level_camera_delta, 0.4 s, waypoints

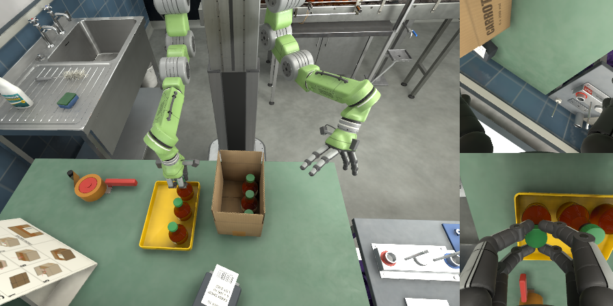R -222 765 419, 0 100 0, 0 0 -100, 5, tips 19 -10 145, 18 11 145, -18 9 144, -18 -9 144. L 286 667 377, -27 79 -56, 85 46 24, 126, tips 19 100 127, 18 -102 129, -18 -100 130, -18 102 129. Base. Camera 897, -4 82 58, 100 5 0

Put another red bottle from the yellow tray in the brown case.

R500428499500499500496t499511494i500482491m500482491r500518491 L501500500t500501499i500500500m500498499 B501499500
